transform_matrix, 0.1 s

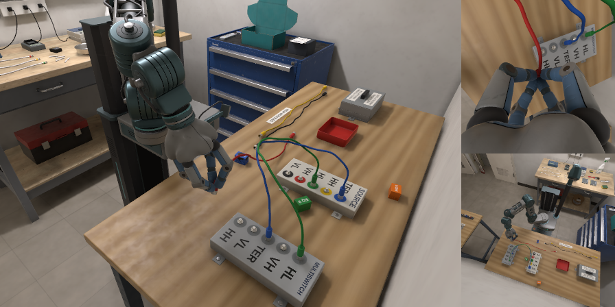R 487 -246 151, 30 17 -94, 46 -89 -1, 2, tips 0 -15 154, 18 0 155, 0 6 157, -9 0 157. Base. Camera 815 -607 583, -49 65 -58, 79 62 2
matrix: 0.838 0.458 0.296 0.487 0.427 -0.889 0.167 -0.246 0.340 -0.014 -0.940 0.151; gripper: 0.002; thumb: 0.000 -0.015 0.154; index: 0.018 0.000 0.155; middle: 0.000 0.006 0.157; ring: -0.009 0.000 0.157
base: 0.000 0.000 0.000

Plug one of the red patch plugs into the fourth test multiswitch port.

matrix: 0.859 0.382 0.342 0.537 0.276 -0.907 0.320 -0.287 0.432 -0.180 -0.884 0.149; gripper: 0.000; thumb: 0.000 0.015 0.132; index: -0.028 0.000 0.113; middle: 0.000 -0.041 0.103; ring: 0.040 0.000 0.104
